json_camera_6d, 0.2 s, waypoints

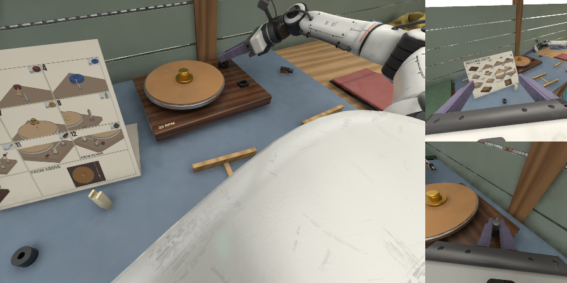R 41 -307 705, -75 10 66, 42 -69 59, 19. L -380 118 -2, 2 -49 87, 100 -1 -3, 128. Base. Head -45 50. Camera 422, 0 -65 -76
{"right": {"position": [0.041, -0.307, 0.705], "rotation": [-0.516, -0.713, -0.475, 0.419, -0.694, 0.586], "gripper": 0.019}, "left": {"position": [-0.380, 0.118, -0.002], "rotation": [-0.026, -0.869, -0.494, 0.999, -0.014, -0.029], "gripper": 0.128}, "base": [0.000, 0.000, 0.000], "head": [-0.784, 0.873]}

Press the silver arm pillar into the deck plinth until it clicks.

{"right": {"position": [0.042, -0.288, 0.723], "rotation": [-0.556, -0.706, -0.438, 0.403, -0.690, 0.601], "gripper": 0.000}, "left": {"position": [-0.380, 0.115, -0.001], "rotation": [-0.026, -0.871, -0.491, 1.000, -0.014, -0.028], "gripper": 0.128}, "base": [0.000, 0.000, 0.000], "head": [-0.784, 0.873]}
